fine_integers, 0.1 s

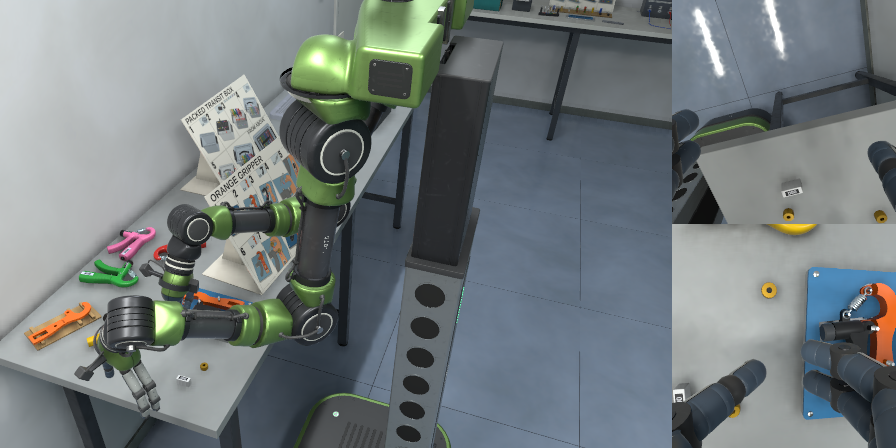R 422 234 112, 22 -17 -96, 10 -98 19, 24, tips 0 -21 146, 12 20 147, -12 20 147. L 388 466 125, 0 0 -100, 94 -35 0, 115, tips 0 67 146, 12 -65 147, -12 -65 147. Base. Camera -203 1043 1035, 25 -78 -57, -95 -32 3
42223,23433,11236,29386,1809,3129,2363,0,-2083,14565,1151,1989,14689,-1152,1989,14689,38791,46591,12515,25822,17874,39,11499,0,6723,14602,1151,-6464,14701,-1152,-6508,14726,0,0,0

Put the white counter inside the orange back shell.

39908,27373,9531,30191,1327,1951,2379,0,-2106,14571,1151,2013,14697,-1151,2013,14697,38790,46610,12491,25821,17874,37,10635,0,6323,14502,1152,-6064,14601,-1151,-6208,14626,8,-11,-1
